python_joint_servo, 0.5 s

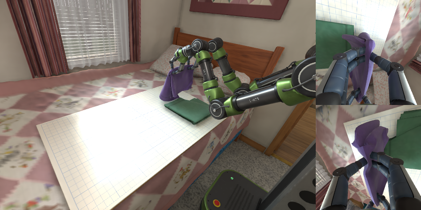R joints -16 37 104 -18 -81 -165, 715 -96 287, 37 0 -93, -92 11 -37, 0, tips 0 -7 141, 12 9 144, -12 8 144. L joints -17 38 102 -16 -80 -167, 721 78 289, 38 -1 -93, 92 5 38, 0, tips 0 6 141, 12 -9 145, -12 -9 144. Torso joints 472. Base. Camera 144 853 614, 56 -64 -53, -71 -70 9
right.servo_j([-0.271, 0.648, 1.817, -0.318, -1.417, -2.875])
right.gripper.move(0.000)
right.move_thumb(0.000, -0.007, 0.141)
right.move_index(0.012, 0.009, 0.144)
right.move_middle(-0.012, 0.008, 0.144)
left.servo_j([-0.289, 0.664, 1.787, -0.287, -1.390, -2.908])
left.gripper.move(0.000)
left.move_thumb(0.000, 0.006, 0.141)
left.move_index(0.012, -0.009, 0.145)
left.move_middle(-0.012, -0.009, 0.144)
torso.move(0.472)
base.move(0.000, 0.000, 0.000)

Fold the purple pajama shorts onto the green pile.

right.servo_j([-0.276, 0.584, 1.845, -0.330, -1.350, -2.857])
right.move_thumb(0.000, 0.015, 0.127)
right.move_index(0.012, -0.011, 0.134)
right.move_middle(-0.012, -0.011, 0.134)
left.servo_j([-0.292, 0.600, 1.814, -0.297, -1.325, -2.894])
left.move_thumb(0.000, -0.015, 0.127)
left.move_index(0.012, 0.011, 0.134)
left.move_middle(-0.012, 0.010, 0.134)
